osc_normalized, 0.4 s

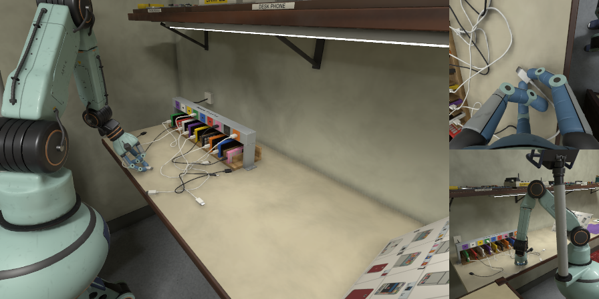R 292 205 18, 44 -33 -84, -68 49 -55, 24, tips 0 29 103, 14 6 147, -14 6 148. Base. Camera 7 -655 536, 55 70 -46, 79 -62 1

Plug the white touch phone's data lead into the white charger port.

[0.000, 0.000, 0.000, 0.000, 0.000, 0.000, 0.89, 0.000, 0.000, 0.000, 0.005, 0.010, 0.007, -0.006, 0.030, 0.006, 0.000, 0.000, 0.000]
